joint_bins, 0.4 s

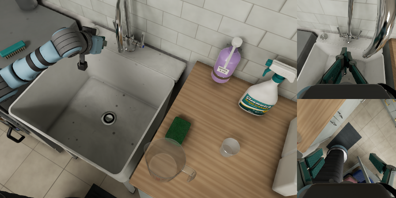R joints 69 1 46 1 -115 -1, 552 -211 1129, 0 0 -100, 0 -100 0, 120. L joints 26 44 90 8 -88 48, 468 580 1096, 38 58 -72, 83 -56 -1, 0. Torso joints 488. Camera 470 -2 1709, 13 46 -88, 96 -28 0

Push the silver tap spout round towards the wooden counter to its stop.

128 128 129 128 127 128 255 149 94 93 80 159 121 1 128
